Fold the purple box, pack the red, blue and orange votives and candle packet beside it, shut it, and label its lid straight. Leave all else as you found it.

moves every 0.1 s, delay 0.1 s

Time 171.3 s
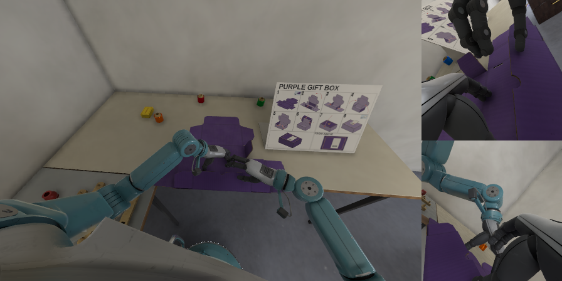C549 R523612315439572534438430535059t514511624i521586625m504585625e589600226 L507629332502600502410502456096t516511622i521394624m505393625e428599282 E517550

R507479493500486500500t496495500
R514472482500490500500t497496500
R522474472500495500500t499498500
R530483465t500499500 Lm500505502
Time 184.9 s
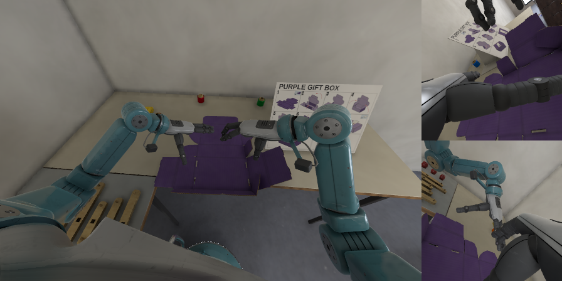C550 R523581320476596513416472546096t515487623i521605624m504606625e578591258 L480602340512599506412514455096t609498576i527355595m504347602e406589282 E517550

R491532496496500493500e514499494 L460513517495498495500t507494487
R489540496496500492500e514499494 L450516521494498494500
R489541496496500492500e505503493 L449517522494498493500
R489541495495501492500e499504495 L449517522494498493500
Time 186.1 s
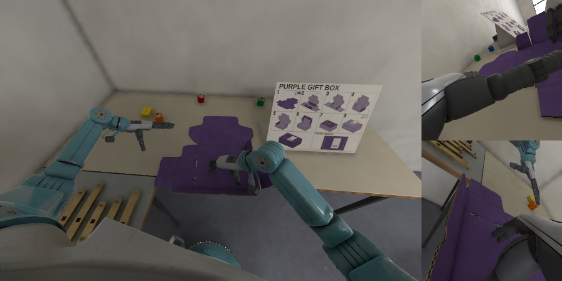C549 R514622315499600500413499549096t515487623i521605624m504606625e580594252 L436621358533594490418523447096t618491561i527355595m504347602e398583283 E517550

R500519500 L505519503500502501500
R501512499504500500500 L507518503
R501505498508500499500 L508517503500502500500
R500504497510500499500 L509516503500502500500
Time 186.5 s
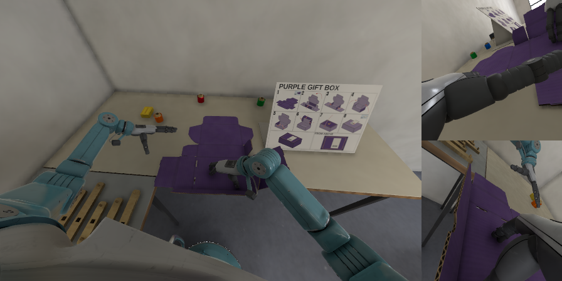C549 R514629315499600504413497549096t515487623i521605624m505606625e580596248 L439630360532594489417523449096t618491561i527355595m504347602e403585286 E517550

R500503497510500499500 L511515503500502500500
R501503497511500499500t501502501 L513514503500502500500
R501503497511500500500m500501500 L514513504500502501500
R501503497508500500500 L519513505502504501500
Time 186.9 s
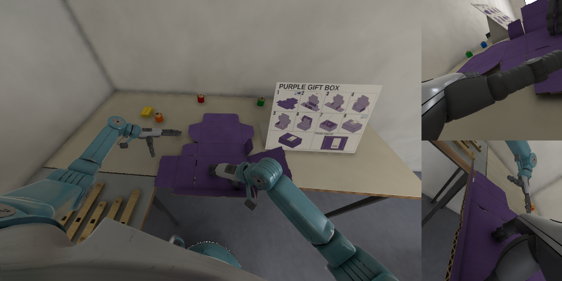C549 R514629314501598519413491548096t514486622i521605624m504606625e582598243 L443636361532594488415523452096t618491561i527355595m504347602e408586289 E517550

R501504498505500500500t501503501 L526511507504507500500
R501504500503500501500 L535508508505509500500
R501503500t502503501 L541505508506509500500
L543503507506509500500
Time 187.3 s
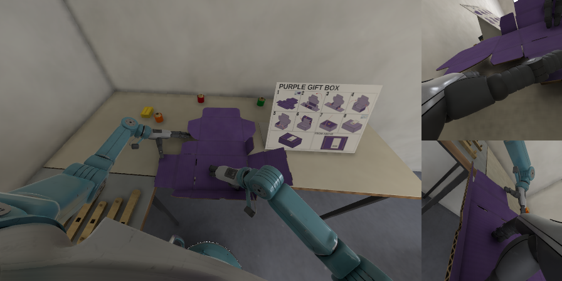C549 R514629314501597526413488548096t514487623i521605624m504607625e583599240 L455640364530595490411525462096t618491561i527355595m504347602e417587295 E517550

Rm500499500 L540502507506508500500
L526500505505505500500
Rt502503501 L510501502t499500503i501499498
L502501500t497499506i501496493
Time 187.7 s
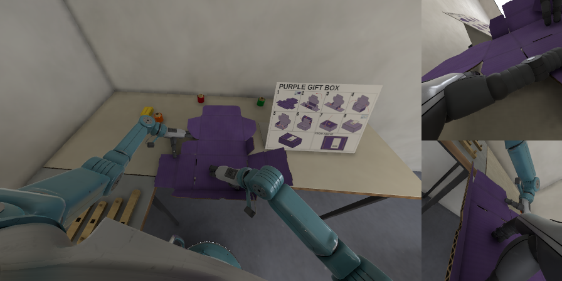C549 R514628314501597526413488548096t515487623i521605624m504607625e582599240 L468641366530595494408527473096t619491558i527355596m504347602e423587298 E517550

Rt503504501 Lt496498509
Lt495496511
Lt497490508i501495492
hold
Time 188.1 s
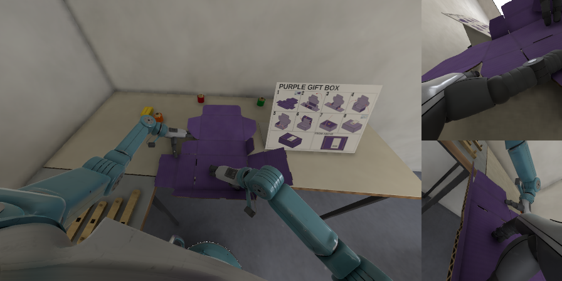C549 R514628314501597526413489548096t515487622i521605624m504606625e583599241 L469640366530595494408527473096t617490561i527354594m504347602e423587298 E517550

R500502501499500501500t503505502
R500494503493500502500 L501500501
R500485509486500502500 L501500500500499500500
R501482524484502502500 L501499499t501511496i500502502
